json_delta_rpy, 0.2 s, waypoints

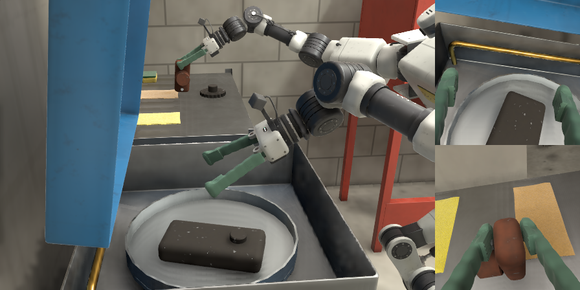R 878 -703 244, 86 1 -52, 1 -100 1, 34. L 824 244 245, 86 -2 -50, -2 -100 0, 124. Camera 875 1054 671, -7 -91 -41, -100 8 -1

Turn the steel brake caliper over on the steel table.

{"right": {"position": {"x": -27.3, "y": 105.1, "z": 1.8}, "rotation": {"roll": 0.9, "pitch": -0.6, "yaw": -3.4}, "grip": 0.18}, "left": {"position": {"x": -1.1, "y": 1.0, "z": 1.0}, "rotation": {"roll": 0.0, "pitch": -0.1, "yaw": -0.1}}}
